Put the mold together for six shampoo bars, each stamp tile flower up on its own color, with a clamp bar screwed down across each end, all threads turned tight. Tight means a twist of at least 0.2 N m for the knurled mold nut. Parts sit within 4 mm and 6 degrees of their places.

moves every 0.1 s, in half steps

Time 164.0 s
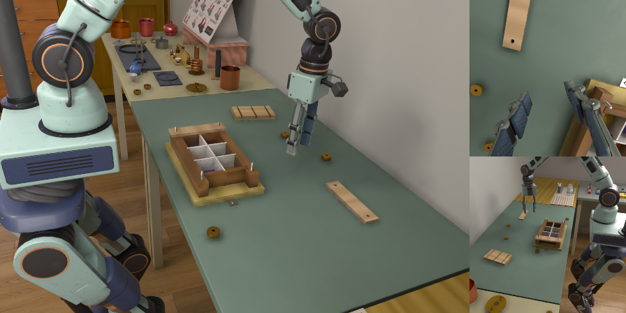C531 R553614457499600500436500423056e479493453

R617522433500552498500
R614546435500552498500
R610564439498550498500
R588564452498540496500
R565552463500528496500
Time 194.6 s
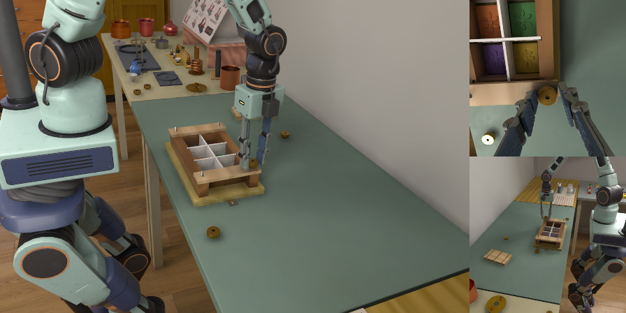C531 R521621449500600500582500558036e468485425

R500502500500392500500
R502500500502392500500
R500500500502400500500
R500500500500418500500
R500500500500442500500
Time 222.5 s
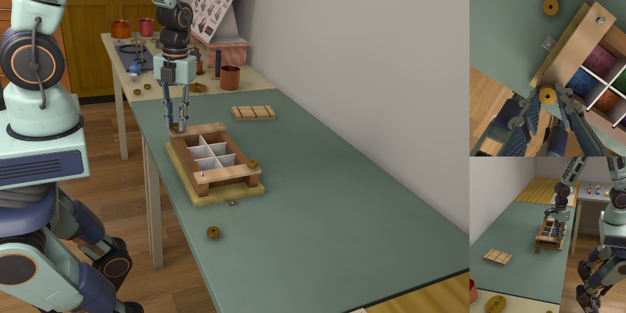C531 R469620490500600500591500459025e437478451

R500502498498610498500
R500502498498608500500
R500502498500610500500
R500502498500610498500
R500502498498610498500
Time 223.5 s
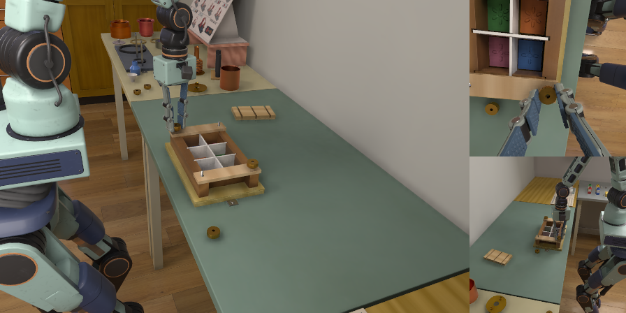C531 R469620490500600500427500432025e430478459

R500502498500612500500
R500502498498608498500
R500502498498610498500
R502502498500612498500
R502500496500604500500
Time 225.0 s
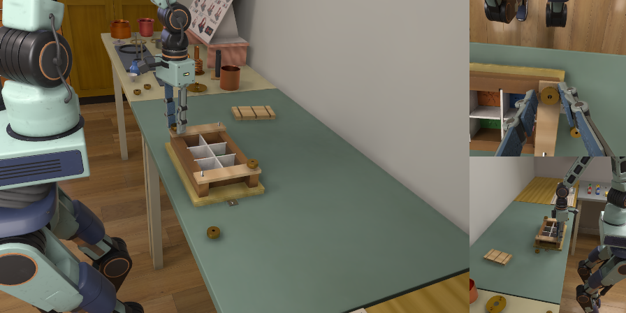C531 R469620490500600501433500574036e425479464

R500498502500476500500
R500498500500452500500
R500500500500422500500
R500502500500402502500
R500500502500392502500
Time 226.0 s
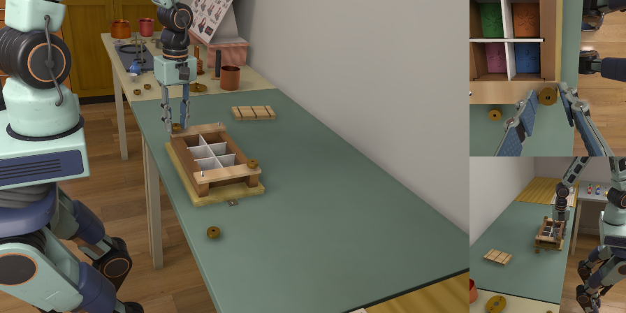C531 R469620490500600500427499431036e431478459

R500500500502390502500
R500500502500392500500
R500500502500390500500
R500500500500390502500
R500500500500390502500
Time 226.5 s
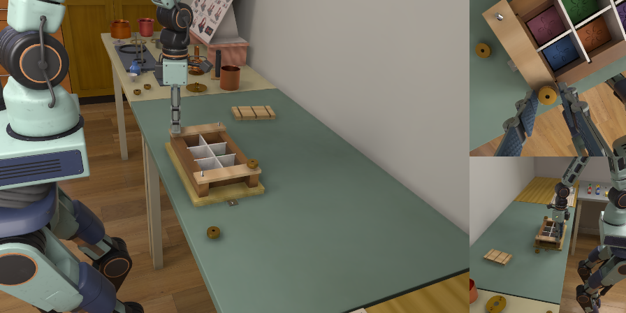C531 R469620490499600499523499403036e434478455

R500500500502392500500
R498500500502390500500
R500500500500392500500
R500500500500390502500
R500500500500392502500
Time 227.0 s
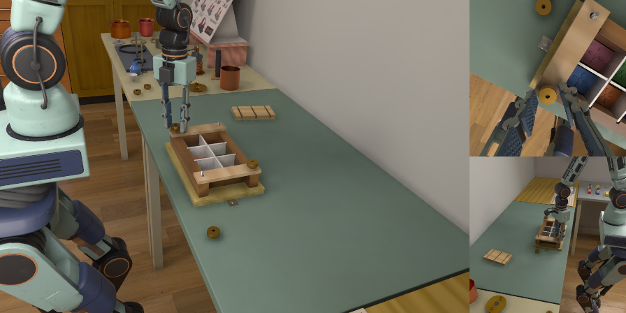C531 R469620490500600499592500461036e438479451

R500500500500392500500
R498500502500390500500
R500500500500388500500
R500502500500390500500
R500500500500392502500
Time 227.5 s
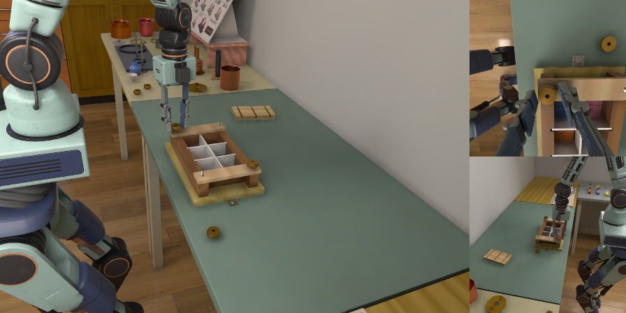C531 R469620490501600500574500568036e441479447

R500500500500392502500e525506475
R500500500502390500500
R500500500502392500500
R498500502500392500500
R500500502500394500500
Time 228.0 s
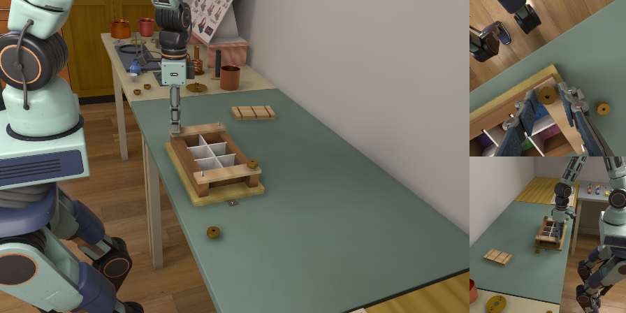C531 R469620490501600500479500598036e448481441

R500500500500410500500
R500500500502428500500
R500500500500460502500
R500500500500486502500
R500500500500498500500
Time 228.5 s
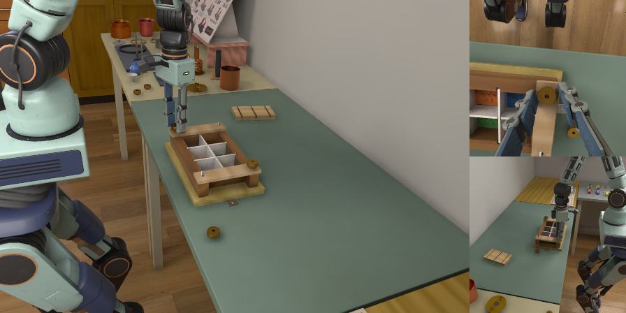C531 R469620490500600500432500573036e452483436

R500500500
R500500500500502500464
hold
hold
hold
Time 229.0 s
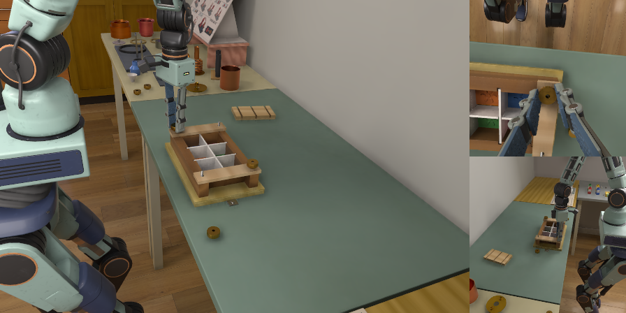C531 R469620490500600500432500573025e452483436

R498500502500504500500
R498500502500522500500
R498500502500546500500
R498500502500576500500
R498500502500600500500
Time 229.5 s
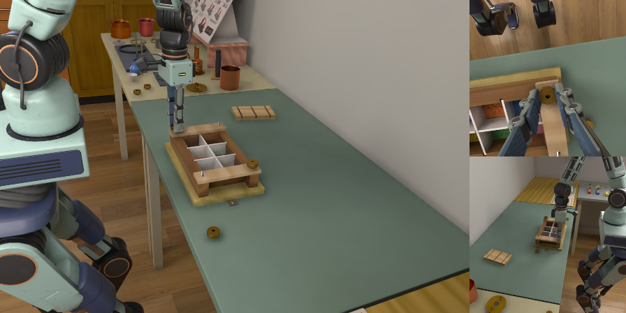C531 R469620490500600500460500592025e449482439

R500500502500610498500
R500500502500610500500
R500500502500612500500
R500500500498608500500
R500500500498610500500
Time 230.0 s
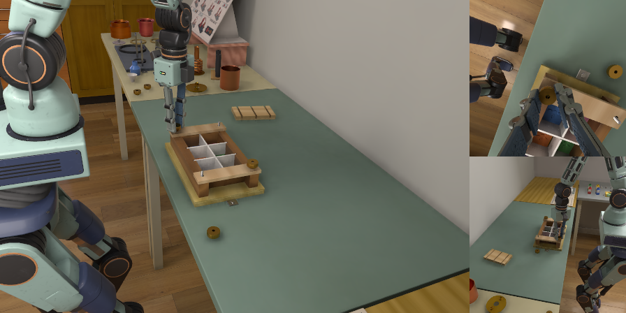C531 R469620490500600500558500581024e443480445

R500500500498612500500
R500500500498610500500
R500500500500610500500
R500500500500610500500
R500500500498610500500
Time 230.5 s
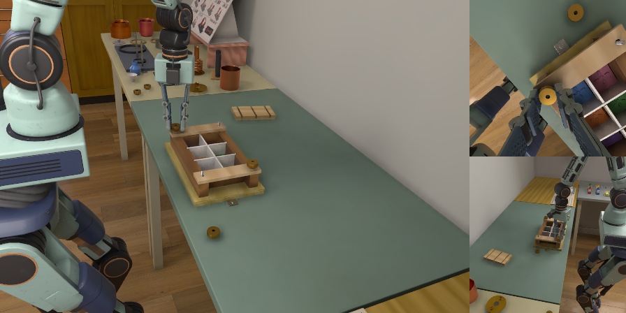C531 R469620490500600500600500491024e439479450

R500502498498610500500
R498502498498610498500
R498502498498612498500
R498502498498610500500
R498502498500608500500
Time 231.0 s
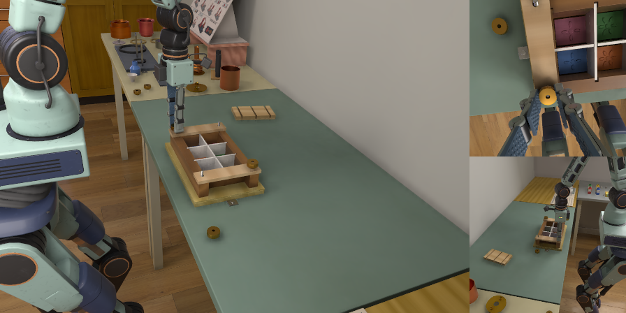C531 R469620490500600500551500414024e435478454

R498502500498608500500
R498502500498612500500
R498502500500608500500
R498500500500610500500
R498502500500610500500
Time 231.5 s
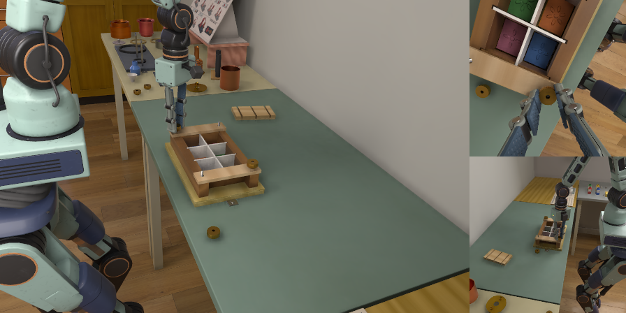C531 R469620490499600500452500412024e432478458

R498502500498610498500
R500502500498610498500
R500502500500610500500
R500502500500610500500
R500500500500610498500
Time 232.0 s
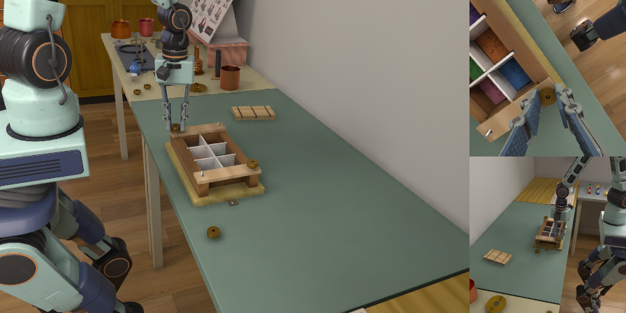C531 R469620490499600501400499507024e428479462

R500500500498608498500
R500500500498592498500
R500500500500570498500
R502500500500540500500
hold
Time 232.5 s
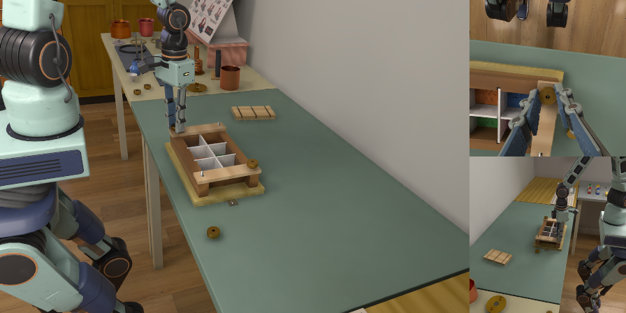C531 R469621490500600501431499573024e425479465

hold
R502500500500500500511
hold
hold
hold
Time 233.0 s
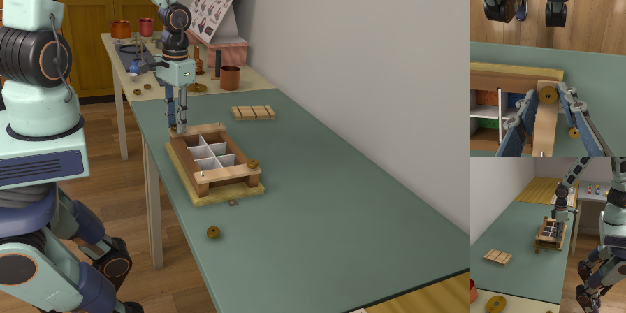C531 R469621490500600501432499573035e425479465

R498500500500496500500
R498500500500476500500
R500500500500452500500
R500500500500424500500
R500500500500402500500
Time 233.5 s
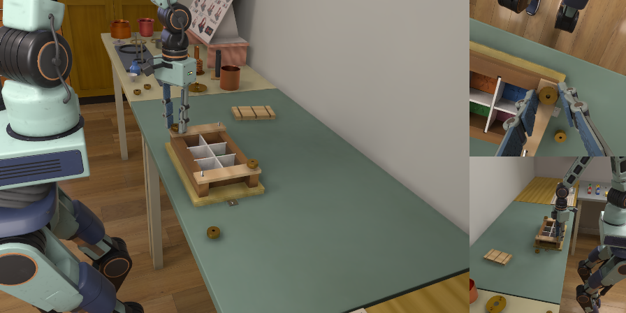C531 R469621490500600501411500546036e426479464

R500500500500392500500
R500500500500388500500
R500500500500390502500
R500502500500392502500
R500502500500390502500
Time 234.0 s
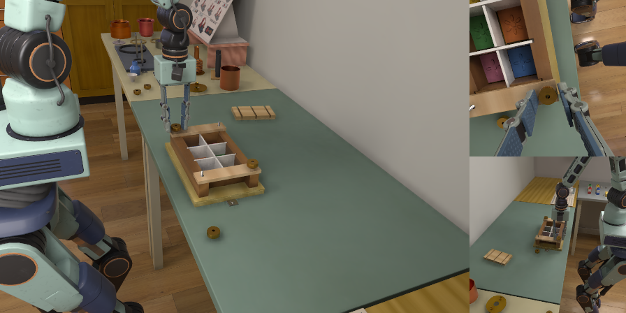C531 R469621490500600500410500456035e430479460

R500500500500392500500
R500498500502392500500
R500500500502390502500
R500500500500392502500
R500500500500390500500
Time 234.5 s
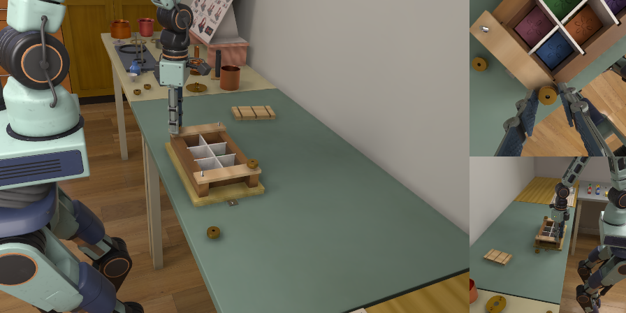C531 R469621490499600500503500400035e434478456

R500500500500390500500
R500500500500388500500
R500500500500390502500
R498500500500390502500
R500500500500390500500
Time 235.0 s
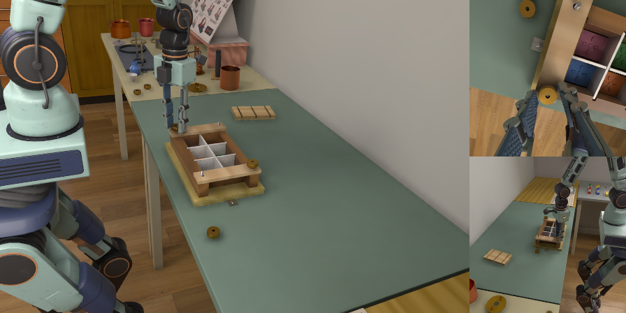C531 R469621490500600499588500452035e437479452

R500500500500392500500
R500500500500392502500
R500500500500390502500
R500500500502390500500
R500500500502390500500
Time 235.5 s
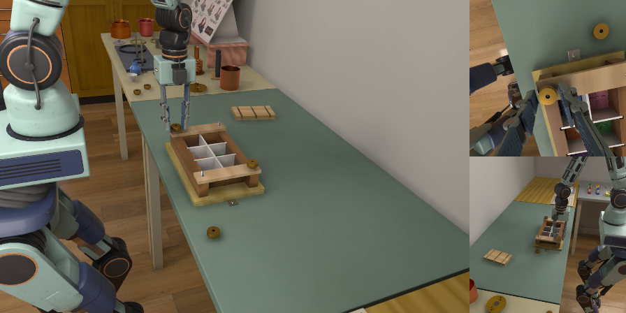C531 R469621490500600499591500541035e441479448

R500500500500390500500
R500500502500390500500e525506477
R500500500500390500500
R500500500500390500500
R500502502500390500500
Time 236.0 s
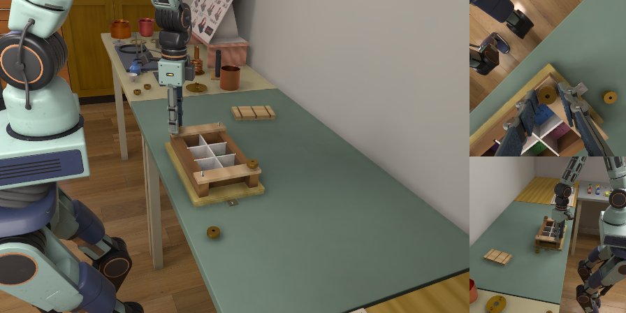C531 R469620490501600500500500600035e447481442

R500502500500394502500
R500500500500408502500
R500500500502428500500
R500500500502460500500
R500500500500486500500
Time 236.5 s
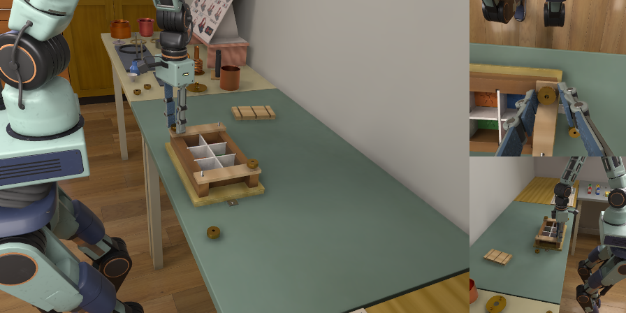C531 R469621490500600501433500575035e452483436

hold
hold
R500500500500502500464
hold
hold
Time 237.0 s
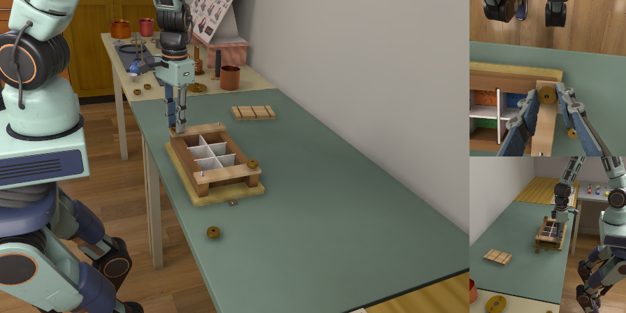C531 R470621490500600500432500573025e452483437

hold
hold
hold
R498500502500512500500
R498500502500534500500
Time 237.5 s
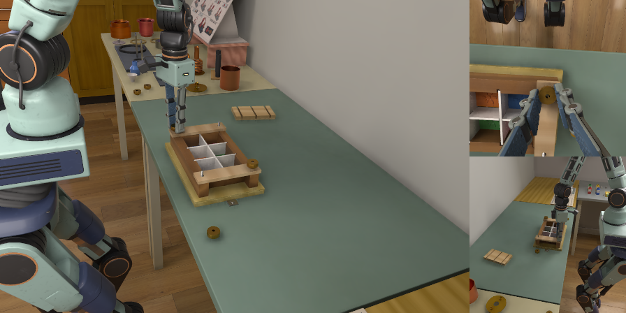C531 R470621490500600500434500576024e452483437

R498500502500562500500
R498500502500590500500
R498500502500606500500
R498500502500612500500
R498500502500614500500
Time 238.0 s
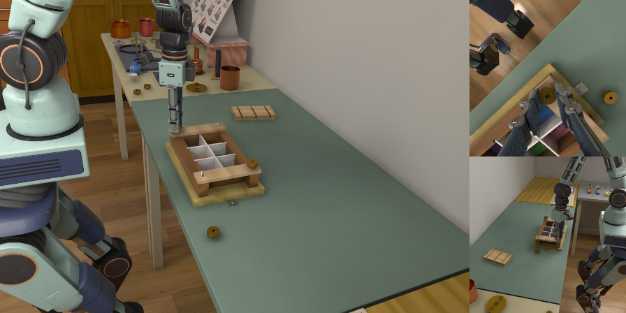C531 R470621490500600500510500600024e447481443

R498500502500612500500
R498500502500612500500
R498500502498610500500
R498500502498612500500
R498500502500610500500
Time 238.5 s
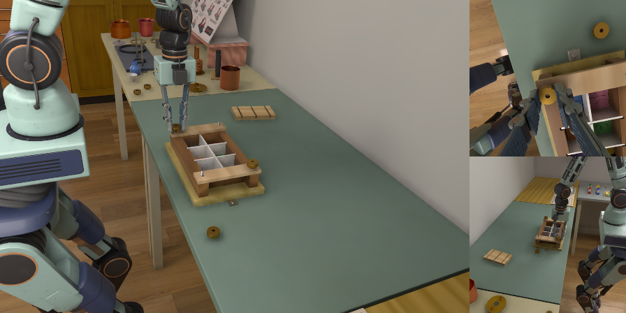C531 R469621490500600499595500532024e441479448

R498500502500610500500
R500500502500612500500
R500500502500610500500
R500500502498612498500
R500500502498612498500
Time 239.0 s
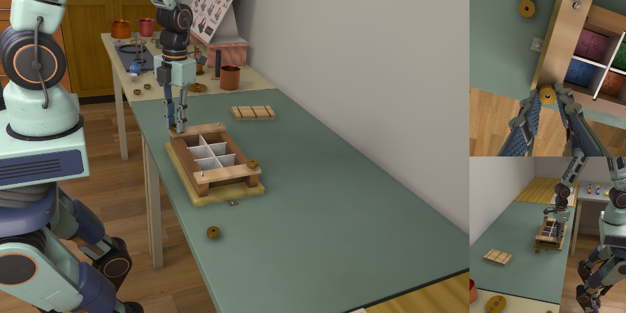C531 R469621490500600499582500443024e437479453

R500500500500610500500
R500500500500610500500
R500500500500608498500
R500500500500610498500
R500500500500612500500
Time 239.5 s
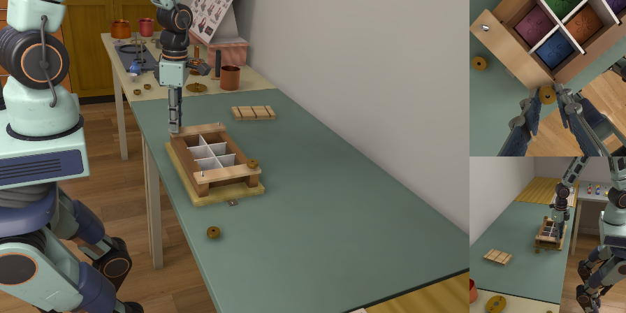C531 R469621490499600500493500400024e434478456

R500500500498612500500
R500500498498608500500
R500500498498610500500
R500500498498610498500
R500500498498610498500
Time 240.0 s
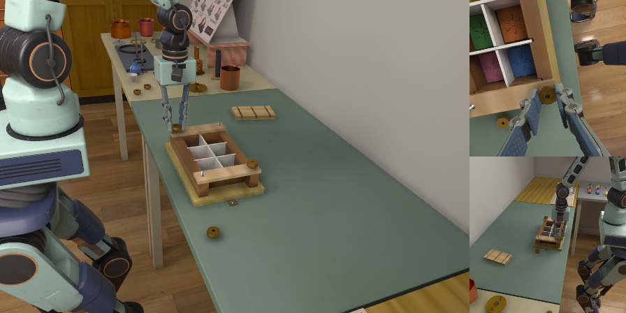C531 R469621491500600501406500466024e430478460

R500500498498610500500
R500500498500610500500
R500500498500612498500
R500500498498600498500
R500500498498584500500
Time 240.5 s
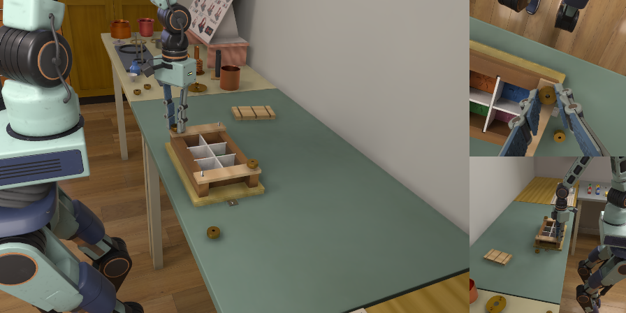C531 R469621491500600501420499559024e426479464

R500500498498558500500
hold
hold
R500500498498500500500
hold
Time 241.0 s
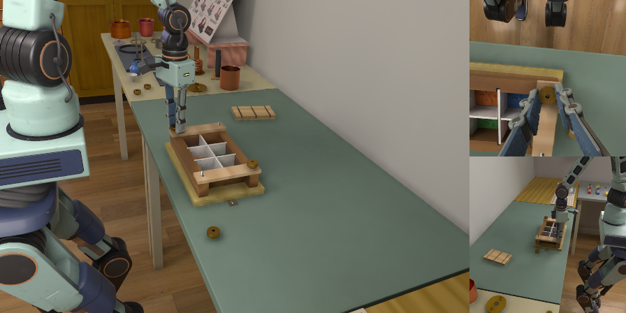C531 R469621491500600501432499573024e425479466

hold
R500500498500498500511
hold
hold
hold
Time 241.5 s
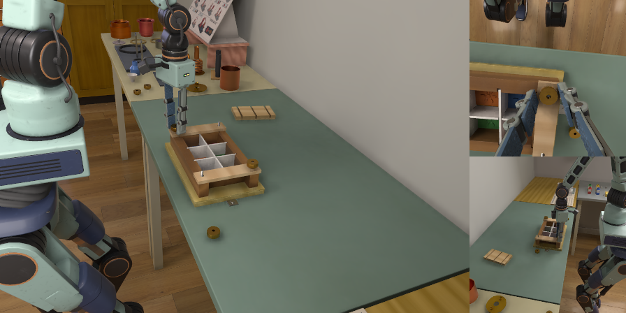C531 R469621490500600501432499573035e425479466

R500500500498488500500
R500500500498466500500
R500500500500438500500
R500500500502410500500
R500500500502396502500
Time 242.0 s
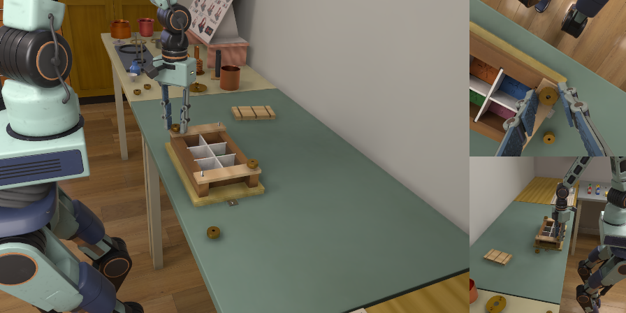C531 R469621490500600501403500526035e427479464

R500500500500392502500
R500500500500392500500
R500500500500390500500
R498500500500388502500
R500500502500390502500
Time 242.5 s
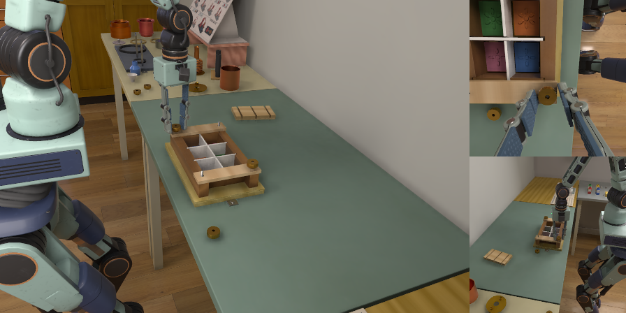C531 R469621490499600500428499430035e431479460

R500500500502392500500
R500500500502392500500
R500500500500392502500
R500500500500388502500
R500500500500390500500
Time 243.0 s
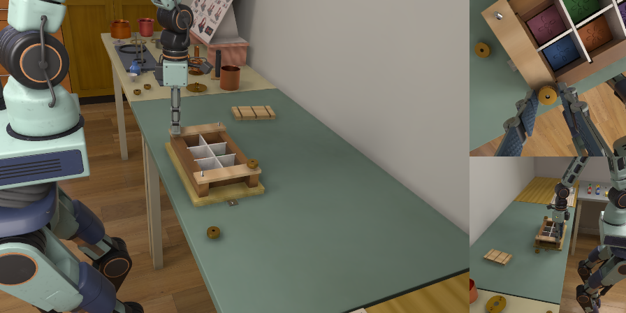C531 R469621490499600500523500403035e434478456

R500500500500390500500
R500500500500390502500
R500500500500390502500
R500500500502392500500
R500500500502392500500
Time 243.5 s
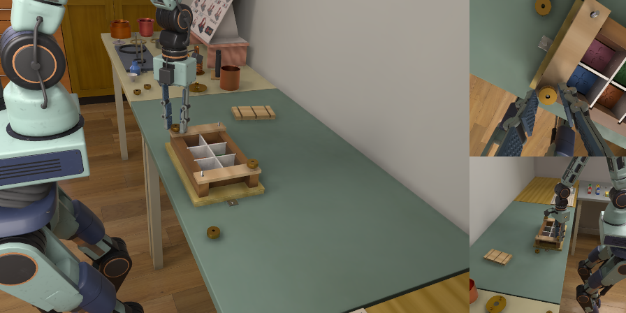C531 R469621490500600500592500460035e438479452

R500500500500388500500
R500500500500388500500
R498500500500392500500
R500500500500392500500
R500500502500392502500
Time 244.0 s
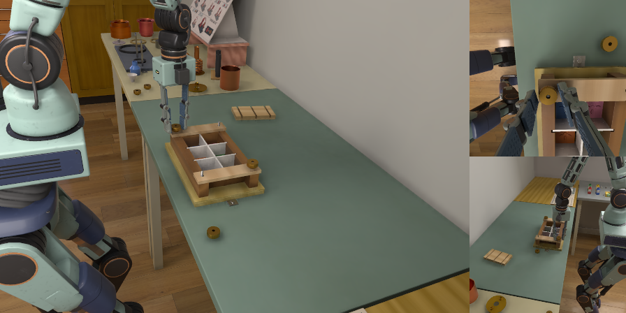C531 R469621490501600500574500567035e442479448

R500500502500390502500
R500500500500388500500
R500500500502390500500
R500500500502392500500e528510469
R500502500500388500500
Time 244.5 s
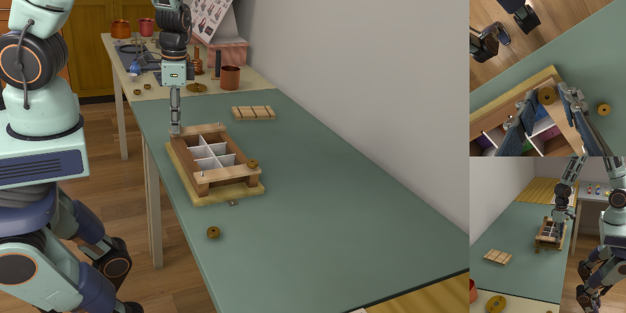C531 R469621490501600500480500598035e448481441

R500500500500400500500
R500500502500416500500
R500500500500442500500
R500500500500474500500
R500500500
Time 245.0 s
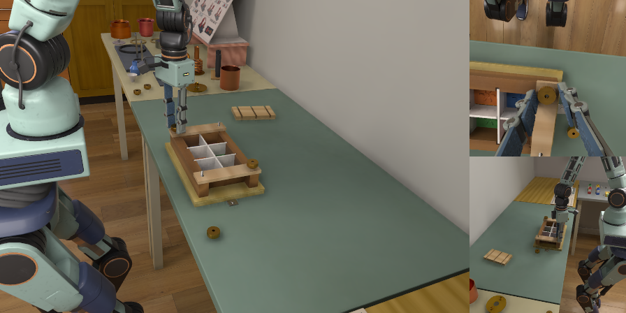C531 R469621490501600500431500572035e453483437

hold
hold
R500500500500502502464
hold
R500500500500500500500
hold
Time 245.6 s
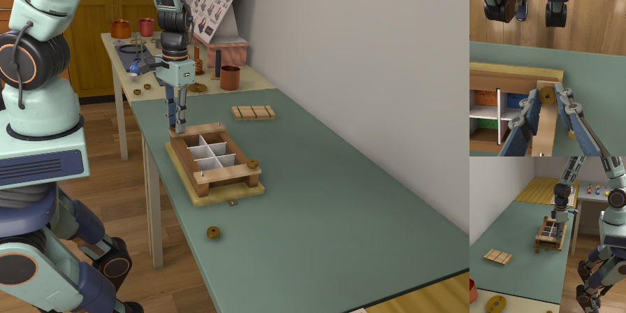C531 R470621490500600500432500573024e453483436

hold
hold
R498500502500512500500
R498500502500534500500
R498500502500562500500
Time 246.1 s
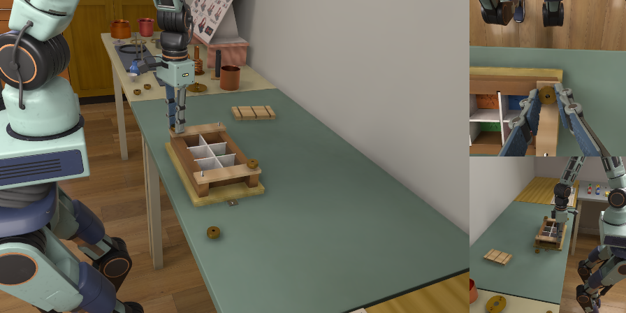C531 R470621490500600500437500577024e452483437

R498500502500590500500
R498500502500606500500
R498500502500610500500
R498500502500612500500
R498500502498612500500
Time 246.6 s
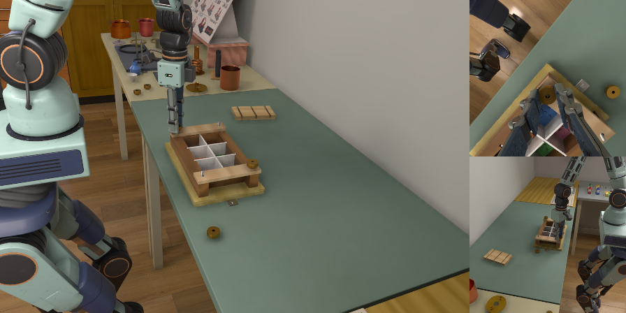C531 R470621490500600500530500595024e446480444

R498500502498612500500
R498500502498612500500
R498500502500610500500
R498500502500612500500
R498500502500612500500
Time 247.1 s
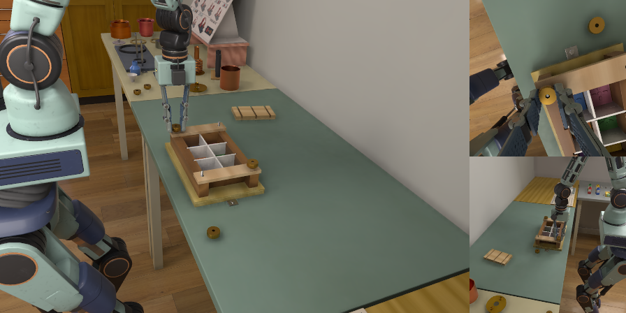C531 R469621490500600500595500533024e441479449

R500500502500612500500
R500500502498610500500
R500500502498612500500
R500500502500610498500
R500500500500608498500
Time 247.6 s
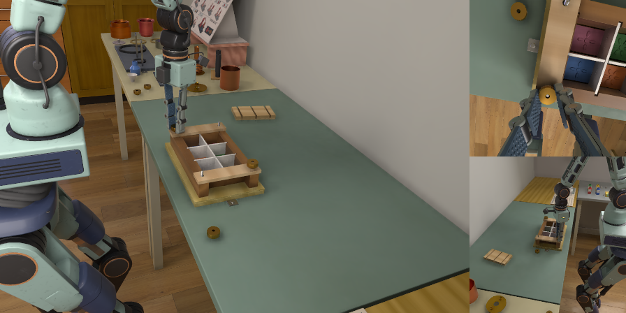C531 R469621490499600500568500427024e437479454

R500500500500608500500
R500502500498610500500
R500502500498610500500
R500500500500608498500
R500500500498608498500
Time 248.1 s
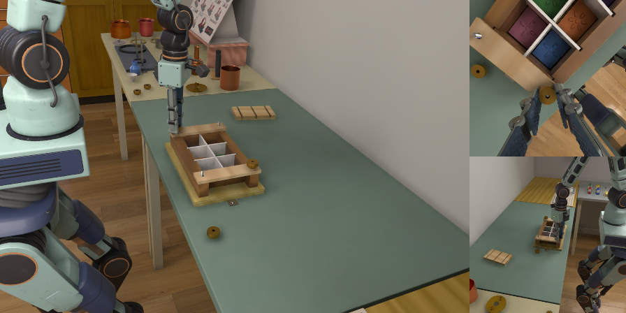C531 R469621490499600500472500404024e433478457

R500500498498610500500
R500500498500612500500
R500500498500612500500
R500500498498610500500
R500500498498608500500
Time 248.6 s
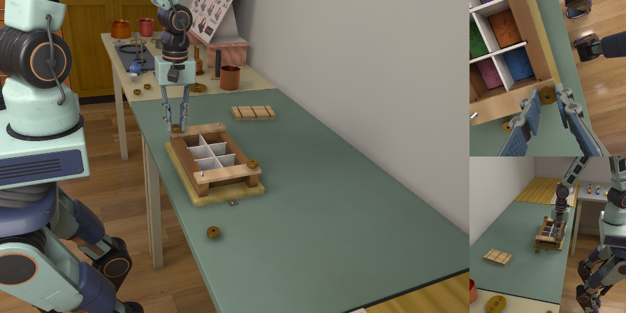C531 R469621491499600501403500476024e429479461

R500500498498610498500
R500500498498610498500
R500500498498606500500
R500502498498600500500
R500500498498580498500e479506522
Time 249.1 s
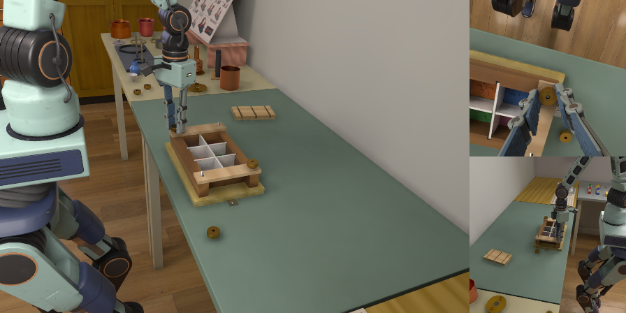C531 R469621490499600501427499568026e425479466

R502500500500540498500
R504500500500514498500
R504500500500504500500
hold
hold
